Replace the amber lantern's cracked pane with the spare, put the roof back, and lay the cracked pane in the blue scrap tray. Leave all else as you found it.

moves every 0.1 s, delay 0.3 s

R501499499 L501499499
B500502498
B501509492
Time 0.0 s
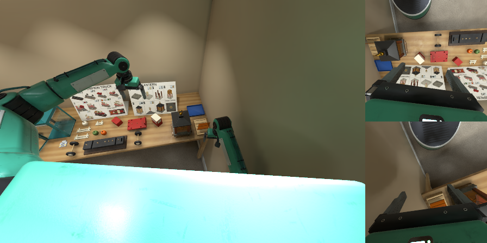C557 R548687334500600500400500506110e571653245 L427631378500600500400500505110e365575308

B503518484
B505527475
B506535468
B507543461
B509549455
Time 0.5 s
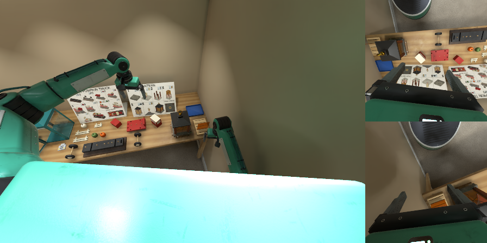C557 R547687335499600500400499506110e569653246 L426631379500600500400500505110e364575309

B511556448
B512561443
B513564440
L500499499 B514567437
B514568436
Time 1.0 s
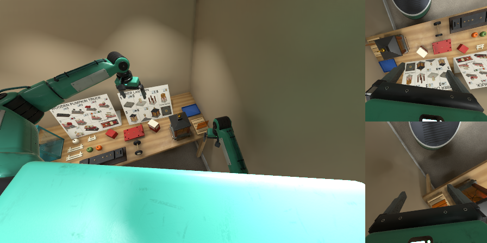C557 R548687335500600500400500506110e570653246 L426631379500600500400500505110e365575309

B514571434
B514569437
B513566439
B512563441
B512560443
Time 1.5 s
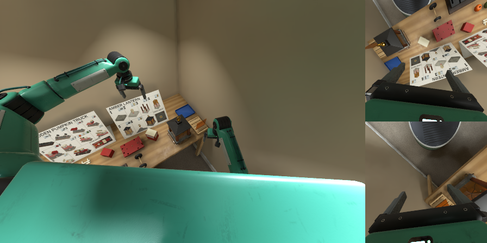C557 R548687334500600500400500506110e571653246 L427631378500600500400500505110e366575308

B511554450
B509548456
B507542461
B505533469
B504525477
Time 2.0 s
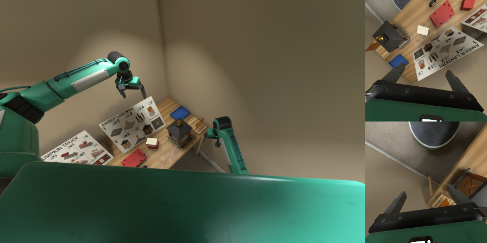C557 R548687334500600500400500506110e572653245 L427631378500600500400500505110e366575308

B503516485
hold
hold
hold
hold
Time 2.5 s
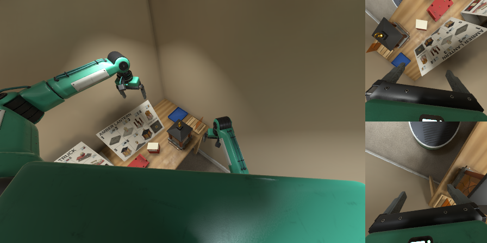C557 R549687334500600500400500506110e572653245 L427631378500600500400500505110e367575308

hold
hold
hold
hold
hold
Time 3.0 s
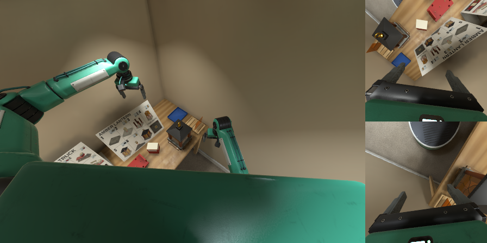C557 R548687334500600500400500506110e571653245 L427631378500600500400500505110e365575308

hold
R501502499 L501501499
R500507499e500508502 L500507499e502509502
R500514499e500516502 L500514499e502516502
R501519499e500521502 L501519499e501521501
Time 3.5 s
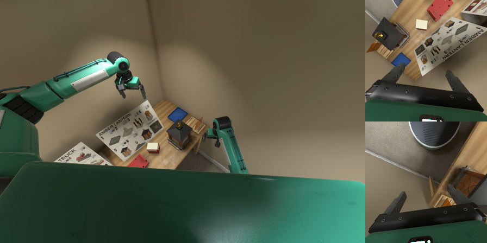C557 R548687334500600500400500506110e571653245 L427631378500600500400500505110e365575308

R501524499e500521501 L501523499e502523501
R501526499e499521501 L501525498e502524501
R501523499e499521501 L501522498e502523501
R501520499e500521502 L501520498e502522502
R501520499e500521502 L501519499e502521502
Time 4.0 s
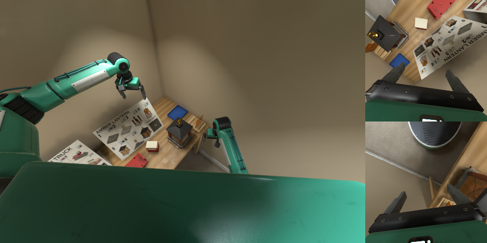C557 R548689334500600500400500506110e571653245 L426633378500600500400500505110e365576308

R501521499e500521502 L501520499e502522502
R501521499e500521502 L501521499e502522502
R500521499e500521502 L501520499e502522502
R500521499e500522502 L501520499e502522502
R501520499e499522502 L501520499e502522502
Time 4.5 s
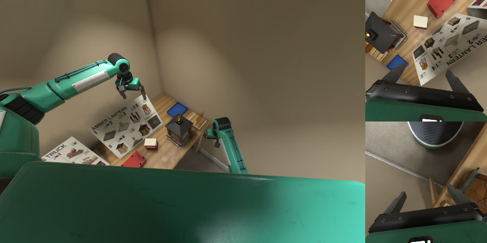C557 R548689334500600500400500506110e571653245 L426633378500600500400500505110e366576308

R501520499e499521502 L501520499e502522501
R501519499e500520502 L501519498e501521501
R501520499e500520502 L501519498e501521501
R501520499e500520502 L501519499e502521502
R500519499e500520502 L501518499e502521502
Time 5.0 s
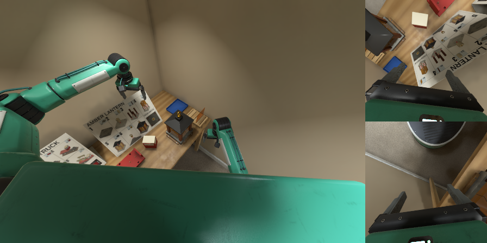C557 R548689334500600500400500506110e571653245 L427633378500600500400500505110e366576308

R500514499e500520503 L501514499e501519502
R501508499e500516503 L501508499e501513502
hold
R501500499
hold
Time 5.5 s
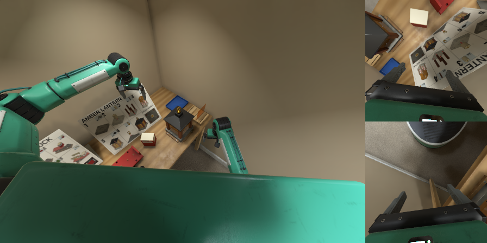C557 R548687334500600500400500506110e571653245 L427631378500600500400500505110e365575308

hold
hold
R501495503500502500495 L506499497500501500500
R502488508500504500481 L514499495500503500493
R503478516500508500500 L526498493500507500500
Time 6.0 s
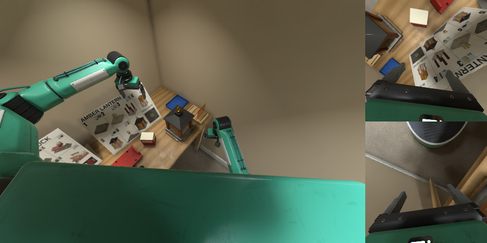C557 R548687334500600500400500506110e571653245 L427631378500600500400500505110e365575308

R504470521500511500483 L534498491500509500494
R504469522500511500500 L535498491500509500500
R505474518500510500500 L531498492500508500500
R503475517501509500500e508492527 L528498492500508500500
R503472519501510500484e548483537 L531497491500509500493
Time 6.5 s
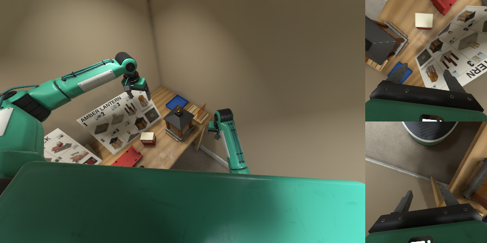C557 R549676343500600500402500520074e567651256 L439631375500600500401500517097e370577312

R506465524500513500500e572470550 L541497489500511500500
R509460528499516500483e567460556 L550498488500513501493
R508457531499517501500e549456554 L552498487500514501500
R506457530500516501486e535457548 L550497487500514500494
R505459527500515501500e524461541 L549497486500513499500
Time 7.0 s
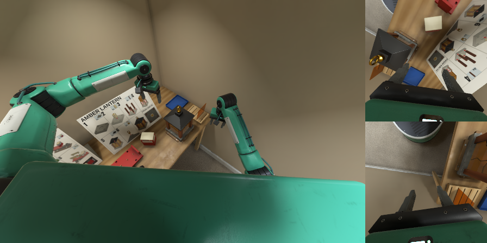C557 R551659354501600500409500541041e588640276 L458630371500600500406500535083e381579320

R504464523500513501495e515467533 L549497486500513499495
R503475516500509501500e508477523 L545497488500512500500
R502486509500505500500e504486514 L538497490500510500500
R500494503 L526499492500507500500
L514499495501504500500
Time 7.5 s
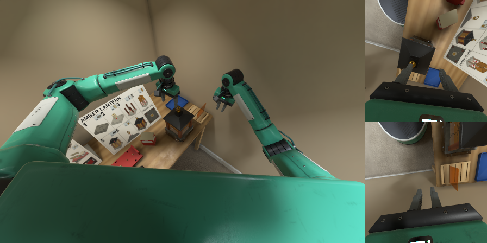C557 R553641368500600500421500562022e600622295 L484629365500600500417500556072e398580329

L505499497
L500498499500501499497
L499499499500500499497
hold
L500500499500500500500
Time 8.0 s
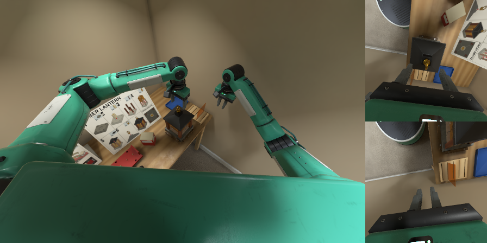C557 R553639369500600500422500563022e600620296 L491628363500600500422500562069e404580332

L500499499
R500499499
hold
hold
hold
hold
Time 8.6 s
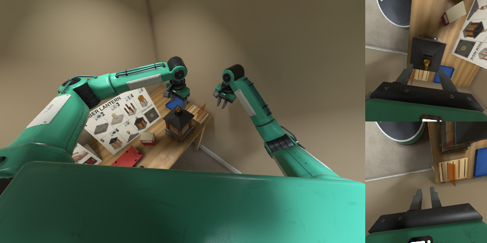C557 R553639369500600500422500563022e600620296 L491629363500600500421500562069e404580331

hold
R500498498 L499499498
L499498498
R499499498
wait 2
R500499499 L500506500
L500514501500500500494
L499526501e502509498
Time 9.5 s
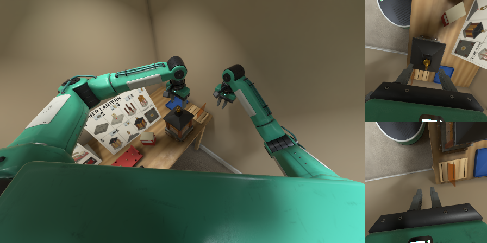C557 R553639368500600500422500563022e600621296 L491628363500600500421500562069e404580331

L499535500500500500493
L499536499
L500531499
L500524499
L500516498
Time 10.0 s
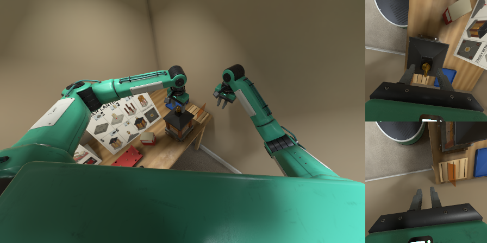C557 R553639368500600500422500563022e600621296 L491642363500600500421500562058e405585330

L500507499
hold
hold
L500499499500500500460
L500499499500500500460
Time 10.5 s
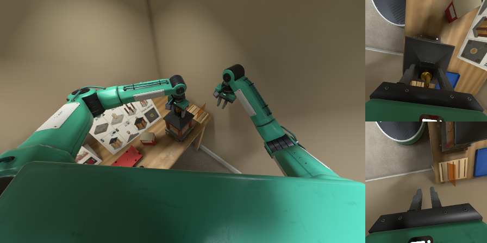C557 R553639368500600500422500563022e600621296 L491650363500600500421500562058e405589329

L500499499500500500460
L499499499500500500490
L499499499500500500490
L500499499500500500490
hold
hold
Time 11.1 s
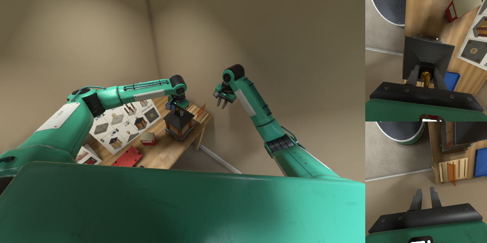C557 R553639368500600500422500563022e600621296 L491650363500600500421500562035e405589329

L499499498
hold
hold
L500499499
hold
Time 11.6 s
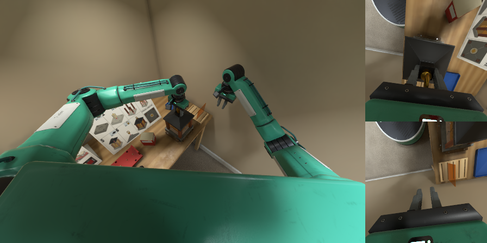C557 R553639368500600500422500563022e600621296 L491650363500600500421500562035e405589329

hold
L500495499
L500491499
L500484499
L499480499
L499481499
L500487499
L500493499
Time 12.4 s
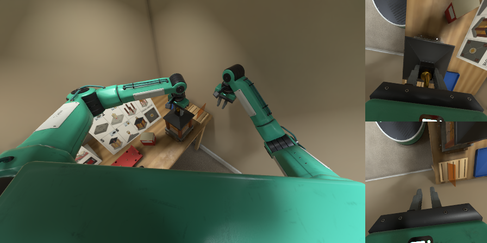C557 R553639368500600500422500563022e600621296 L491646363500600500421500562035e405587329

hold
hold
hold
L497499493
L493498486
L487498473501501500500e483498494
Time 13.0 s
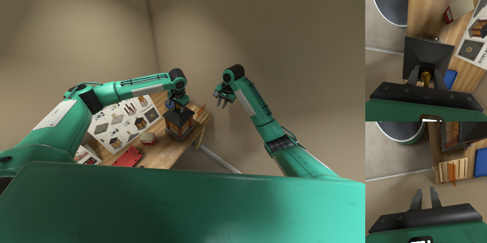C557 R553639368500600500422500563022e600621296 L491642363500600500421500562035e405586330

L483498462
L479498454
L477498450
L477498448
L477502449500500500500
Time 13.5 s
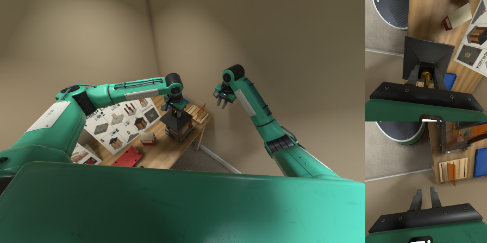C557 R553639368500600500422500563022e600621296 L486642351500600501422499563035e395587325

L480512455
L484524463
L490538476e490516485
L495548488e497519488
L498553495e501521489
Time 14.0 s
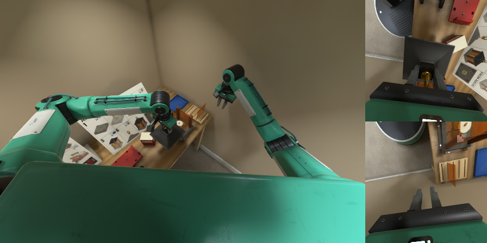C557 R553639369500600500422500563022e600621296 L475645327500600501422499563035e382591316

L500553498e504522490
L500550499e506520491
L500547498e507519492
L500536499e506514494
L500524499e505510496
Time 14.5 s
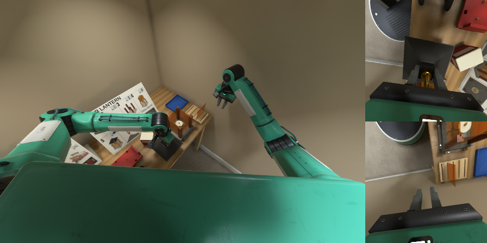C557 R553639369500600500422500563022e600621296 L473671322500600501422499563035e383602310

L500515499e503506498
L501510499
L500505499
L500501499500500500525
hold
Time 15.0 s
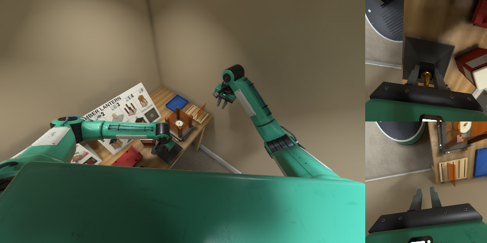C557 R553639369500600500422500563022e600621296 L473687322500600501422499563035e385607308

hold
hold
hold
hold
L500494499
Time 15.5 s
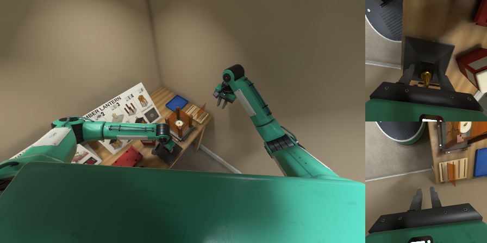C557 R553639369500600500422500563022e600621296 L473688322500600501422499563060e385607308

L500487499
L500475499
L500464499
L501455500
L501451501e496479511
L505449505e501478515
L510452510500500500495e507480517
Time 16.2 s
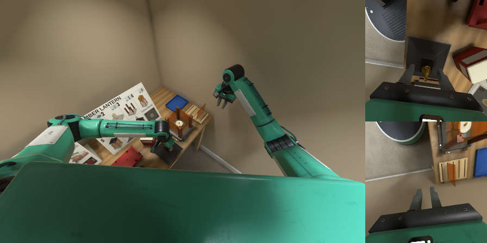C557 R553639369500600500422500563022e600621296 L473676322500600501422499563060e382602310

L517459517
L522469523499500500486
L528484529
L532495534500500500489
L534502537
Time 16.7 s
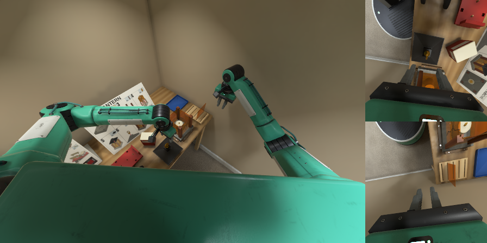C557 R553639369500600500422500563022e600621297 L478653328501600501422500563046e387593318

L534503536500499500491
L532503533
L527502529501500500497
L519502521
L512501513
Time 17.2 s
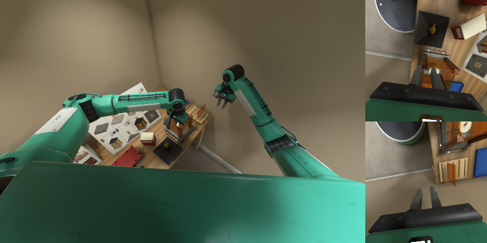C557 R553639368500600500422500563022e600621296 L493651344500600500422500562025e402593326

L505500506
hold
hold
hold
hold
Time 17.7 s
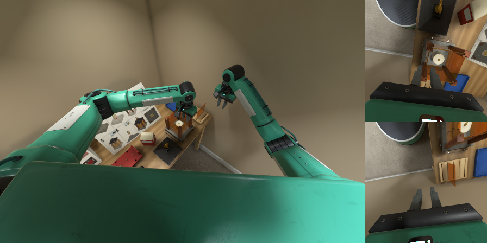C557 R553639368500600500422500563022e600621296 L502652355500600500422500562022e413593329

L499505499e501499501
L499511499
L499519500
L499525499500500499500
L499530499
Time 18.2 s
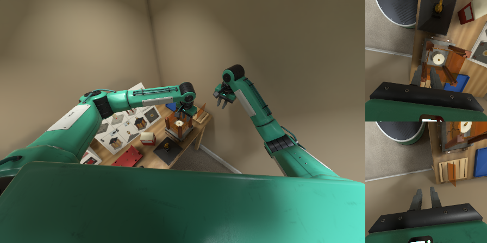C557 R553639368500600500422500563022e600621296 L502654355500600500422500562022e413593329

L500528499
L500522499
L500514499
L500507499
hold
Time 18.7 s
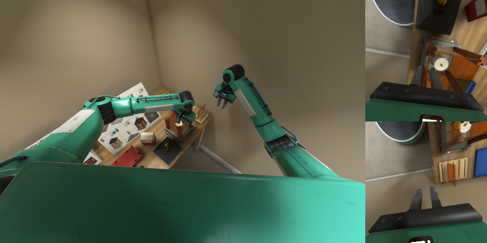C557 R553639368500600500422500563022e600621296 L502668355501600500422500562022e414600326

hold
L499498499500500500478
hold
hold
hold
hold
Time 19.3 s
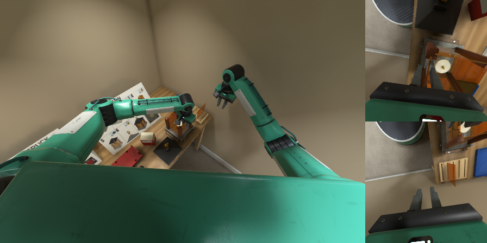C557 R553639368500600500422500563022e600621296 L502670355501600500422500562010e414601326

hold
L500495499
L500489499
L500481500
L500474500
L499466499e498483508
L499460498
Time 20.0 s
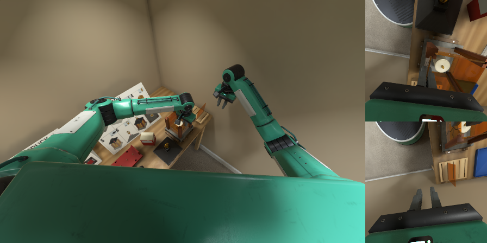C557 R553639368500600500422500563022e600621296 L502667355501600500422500562003e414599327

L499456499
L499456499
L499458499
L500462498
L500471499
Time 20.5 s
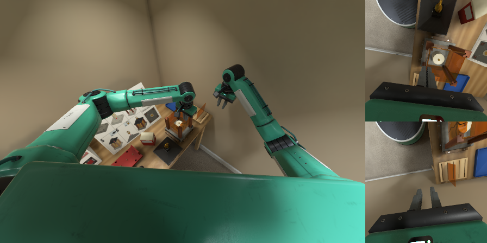C557 R553639368500600500422500563022e600621296 L502648355501600500422500562002e412590330

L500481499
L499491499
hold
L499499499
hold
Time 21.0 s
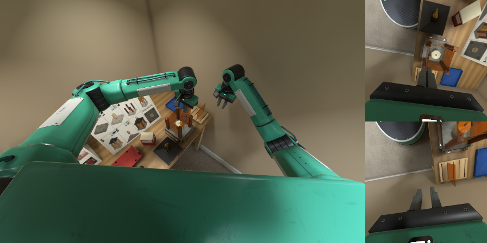C557 R553639368500600500422500563022e600621296 L502633355501600500422500562002e412585332

L500499499
L500503499
L500509499
L500517499e501505498
L500524499
L499528499
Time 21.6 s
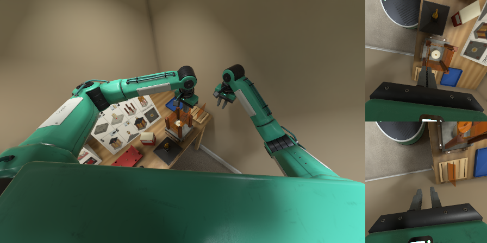C557 R553639368500600500422500563022e600621296 L502635355501600500422501562002e412585332

L499531498
L499532499
L500531499
L500526499
L500520498
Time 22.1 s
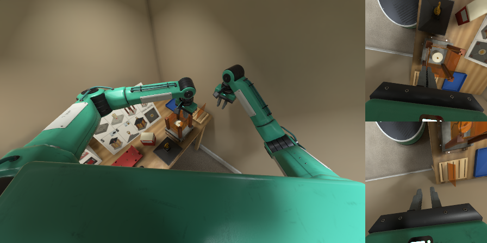C557 R553640368500600500422500563022e600621296 L502651355501600500422501562002e412592330

L499514499
L499509499
L500504499
L500501499500500500514
hold
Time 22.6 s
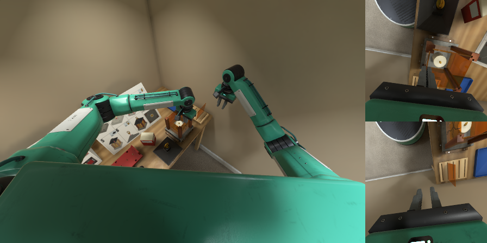C557 R553640368500600500422500563022e600621296 L502661355501600500422500562002e413597328

L499501499
hold
hold
hold
L500502499
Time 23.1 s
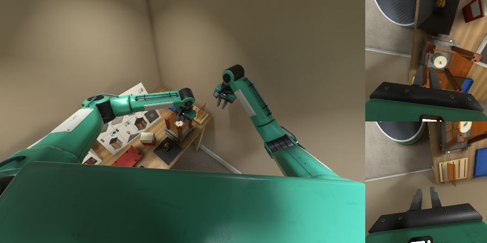C557 R553640368500600500422500563022e600621296 L502662355501600500422500562016e413597327

L500507499
L500514499e503503500
L499518499
L499516499
L500511499
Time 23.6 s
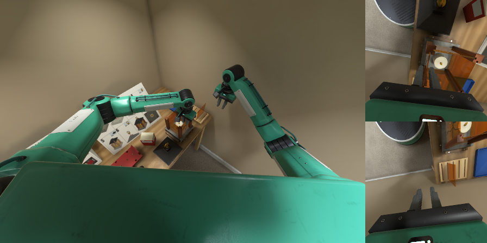C557 R553639368500600500422500563022e600621296 L502665355501600500422500562016e414598327

L500505499
hold
hold
L499499499500501500484
hold
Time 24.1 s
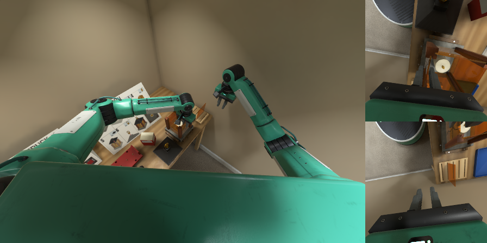C557 R553639368500600500422500563022e600621296 L502670355501600500422500562016e414600326

hold
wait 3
L500494499
L500489499
L500481499
L500474498
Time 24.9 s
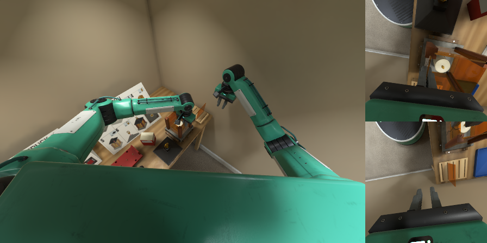C557 R553639368500600500422500563022e600621296 L502669355501600500422500563003e414600326

L499465499
L499459499
L499457499
L499456499e500478509
L499459499
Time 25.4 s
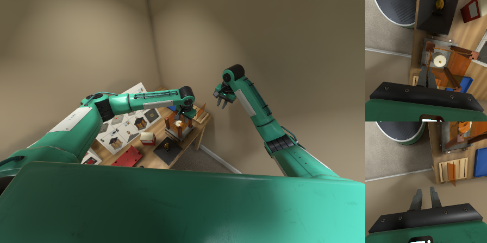C557 R553639368500600500422500563022e600621296 L502655355501600500422501563003e412594329

L500462499
L500471499
L500481499
L499491499
hold
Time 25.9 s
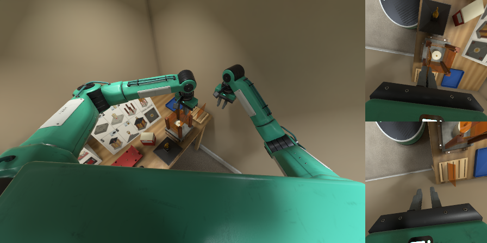C557 R553639368500600500422500563022e600621296 L502635355501600500422501563003e411585332

L499499499
hold
R499499499 L499499498
R496502503e503493505 L494498497501501501500
R492506509e505487510 L486497495501504501500
R485513518e502481518 L473495492500507500500
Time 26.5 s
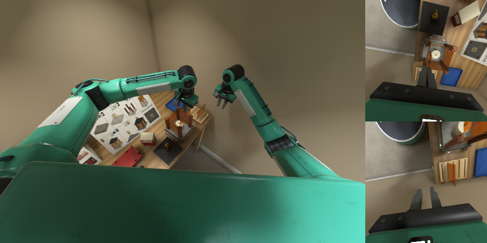C557 R553639368500600500422500563022e600621296 L502633355501600500422501563003e411584332

R478519525e495478523 L461493489499510500500
R473523532501501500500e481483525 L452492486500513500500
R471524534e468491523 L449491485500514500500
R471524533e462494521 L447491484499515500500
R474522530 L448491484499515500500
